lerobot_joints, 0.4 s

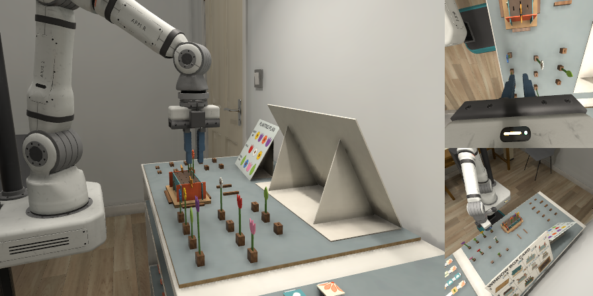R joints 36 5 120 0 57 -122, 378 -234 176, -1 1 -100, 100 -8 -1, 16. Torso joints 451. Camera 161 -956 359, 36 91 -21, 93 -37 -1
{"j1.pos": 36.4, "j2.pos": 4.7, "j3.pos": 119.5, "j4.pos": 0.1, "j5.pos": 56.6, "j6.pos": -122.0, "grip.pos": 15, "t1.pos": 450.5}

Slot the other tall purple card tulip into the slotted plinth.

{"j1.pos": 50.9, "j2.pos": 12.1, "j3.pos": 110.4, "j4.pos": -0.3, "j5.pos": 57.3, "j6.pos": -136.3, "grip.pos": 15, "t1.pos": 450.5}
